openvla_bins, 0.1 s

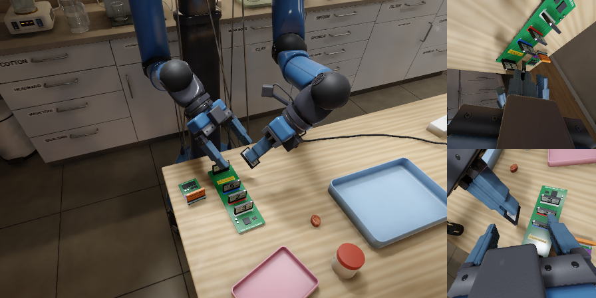R 26 6 683, 61 78 16, -63 60 -50, 84. L 71 14 672, -63 58 51, -49 20 -85, 5. Camera 1445, 0 -72 -70

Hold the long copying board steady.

126 130 131 122 138 134 229 127 129 128 131 124 115 0
